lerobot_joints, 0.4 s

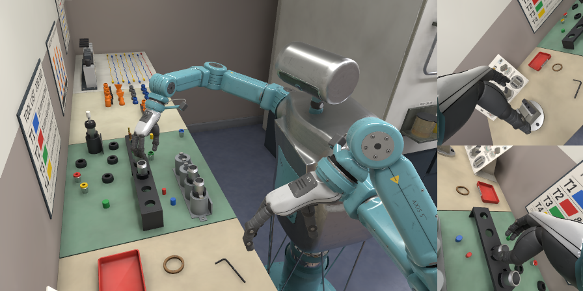R joints 112 40 -90 90 96 -61 5, 589 -134 1026, -1 0 -100, 69 72 -1, 39, tips 15 20 124, 24 74 125, 6 73 126. L joints 32 90 37 121 101 -109 32, 339 411 1181, 0 0 -100, -100 0 0, 96, tips 15 12 123, 21 -106 124, 4 -106 125. Torso joints 238. Base. Camera 531 778 1604, -16 -84 -52, -99 17 4
{"right_j1.pos": 111.7, "right_j2.pos": 40.4, "right_j3.pos": -89.6, "right_j4.pos": 90.1, "right_j5.pos": 96.0, "right_j6.pos": -60.8, "right_j7.pos": 4.7, "right_grip.pos": 41, "right_thumb_x.pos": 15.2, "right_thumb_y.pos": 19.8, "right_thumb_z.pos": 124.0, "right_index_x.pos": 23.5, "right_index_y.pos": 73.8, "right_index_z.pos": 125.3, "right_middle_x.pos": 6.0, "right_middle_y.pos": 73.5, "right_middle_z.pos": 125.6, "left_j1.pos": 32.4, "left_j2.pos": 89.5, "left_j3.pos": 37.2, "left_j4.pos": 120.7, "left_j5.pos": 101.1, "left_j6.pos": -108.9, "left_j7.pos": 32.2, "left_grip.pos": 100, "left_thumb_x.pos": 15.1, "left_thumb_y.pos": 12.0, "left_thumb_z.pos": 123.1, "left_index_x.pos": 21.2, "left_index_y.pos": -105.7, "left_index_z.pos": 124.2, "left_middle_x.pos": 4.1, "left_middle_y.pos": -106.2, "left_middle_z.pos": 125.3, "t1.pos": 237.6, "forward.pos": 0.0, "left.pos": 0.0, "turn_left.pos": 0.0}

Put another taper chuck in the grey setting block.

{"right_j1.pos": 107.9, "right_j2.pos": 38.6, "right_j3.pos": -89.6, "right_j4.pos": 84.3, "right_j5.pos": 94.9, "right_j6.pos": -58.4, "right_j7.pos": 0.4, "right_grip.pos": 41, "right_thumb_x.pos": 15.3, "right_thumb_y.pos": 19.1, "right_thumb_z.pos": 124.0, "right_index_x.pos": 23.5, "right_index_y.pos": 74.0, "right_index_z.pos": 125.3, "right_middle_x.pos": 6.0, "right_middle_y.pos": 73.6, "right_middle_z.pos": 125.5, "left_j1.pos": 32.4, "left_j2.pos": 89.5, "left_j3.pos": 37.2, "left_j4.pos": 120.6, "left_j5.pos": 101.1, "left_j6.pos": -108.9, "left_j7.pos": 32.2, "left_grip.pos": 100, "left_thumb_x.pos": 15.1, "left_thumb_y.pos": 12.0, "left_thumb_z.pos": 123.1, "left_index_x.pos": 21.2, "left_index_y.pos": -105.7, "left_index_z.pos": 124.2, "left_middle_x.pos": 4.1, "left_middle_y.pos": -106.2, "left_middle_z.pos": 125.3, "t1.pos": 237.6, "forward.pos": 0.0, "left.pos": -0.2, "turn_left.pos": 0.0}
